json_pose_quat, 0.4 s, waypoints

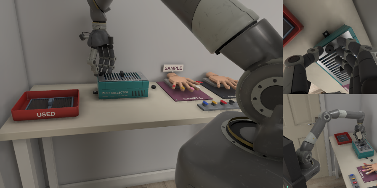R 727 -119 112, 0 0 -100, 28 -96 0, 33, tips 0 -29 175, 30 26 178, 0 27 178, -30 27 178. Base. Camera 31 415 347, 60 -71 -37, -75 -66 6
{"arm": {"position": [0.727, -0.119, 0.112], "rotation": [0.001, 0.990, 0.140, -0.002], "gripper": 0.033, "thumb": [0.000, -0.029, 0.175], "index": [0.030, 0.026, 0.178], "middle": [0.000, 0.027, 0.178], "ring": [-0.030, 0.027, 0.178]}, "base": [0.000, 0.000, 0.000]}

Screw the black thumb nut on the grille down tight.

{"arm": {"position": [0.726, -0.119, 0.111], "rotation": [0.002, 0.835, 0.550, -0.001], "index": [0.030, 0.026, 0.177]}}
